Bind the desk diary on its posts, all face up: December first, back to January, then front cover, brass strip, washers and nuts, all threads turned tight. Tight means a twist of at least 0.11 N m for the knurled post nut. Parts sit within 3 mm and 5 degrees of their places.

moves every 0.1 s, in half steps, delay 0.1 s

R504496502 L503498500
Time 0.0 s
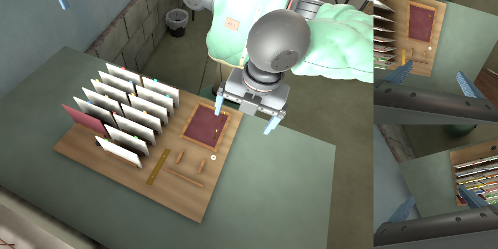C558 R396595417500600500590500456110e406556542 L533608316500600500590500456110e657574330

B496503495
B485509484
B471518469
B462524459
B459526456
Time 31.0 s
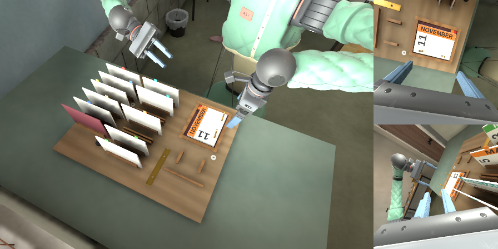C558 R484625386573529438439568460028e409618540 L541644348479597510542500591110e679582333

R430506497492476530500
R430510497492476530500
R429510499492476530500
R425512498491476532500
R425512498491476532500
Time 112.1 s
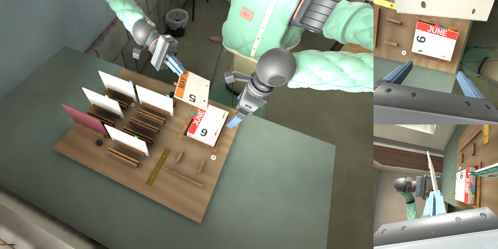C558 R502630374560514421466594491003e408610527 L541644348479597510542500591110e679582333

R560556486509524471500
R561566479510524474500
R556568472510520477500
R545554476507514483500
R533540484503510487500
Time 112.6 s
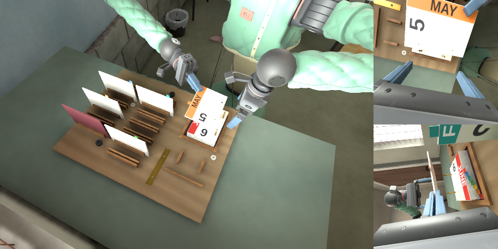C558 R515645368547509412487599504003e410607512 L541644348479597510542500591110e679582333

R514520493
R506512500
R500508503
R500504503
hold
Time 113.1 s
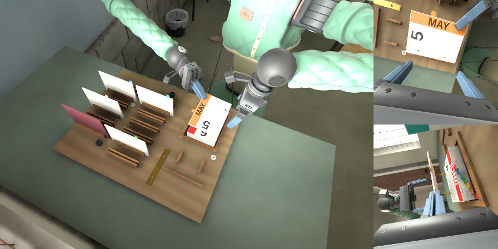C558 R518651367545508411491599505003e410613504 L541644348478597510542500591110e679582333

hold
R500498503
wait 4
R499500502
R499502502
R500506503
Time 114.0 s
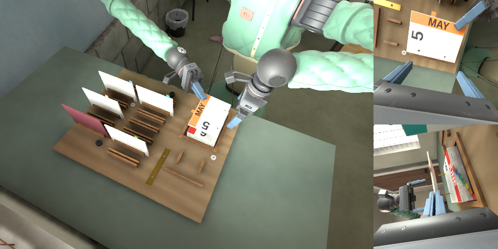C558 R518652367545508411490599505003e410614505 L541644348478597510542500591110e679582333

R500508503
R500508503
R500508503
R500508503
R502508501
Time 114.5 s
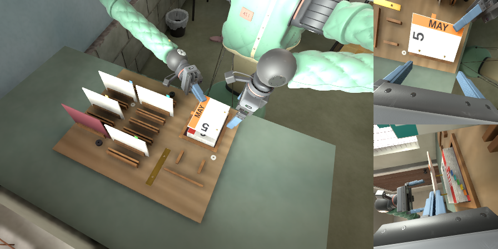C558 R518654367545508411491599505003e410617505 L541644348478597510542500591110e679582333

R502508501
R502508501500502503500
R500504503503500505500
R502502501505500510500
R502502501504500511500e507454480
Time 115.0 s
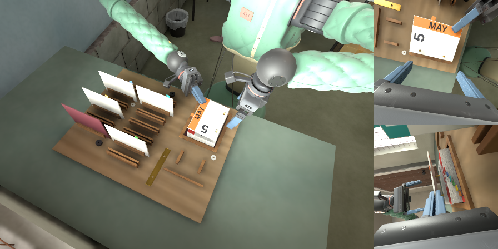C558 R518657367545511411488599506003e410617504 L541644348479597510542500591110e679582333

R503502503505500510500
R503502503505500510500
R502502501503500508500
hold
hold
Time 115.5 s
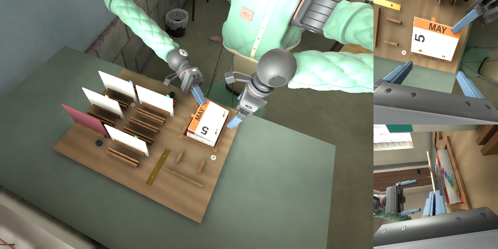C558 R518658366543518412480597509003e412605500 L541644348478597510542500591110e679582333

hold
R500496503500500500513
hold
hold
hold
R499496504
